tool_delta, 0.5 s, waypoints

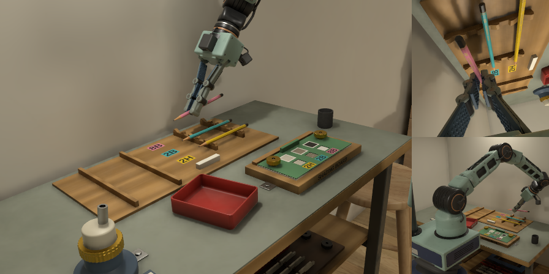R -47 319 947, -44 79 -43, 70 0 -72, 7. Base. Camera 396, -2 39 92, 100 6 0

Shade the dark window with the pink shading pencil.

R500601453498565500493 B500500500
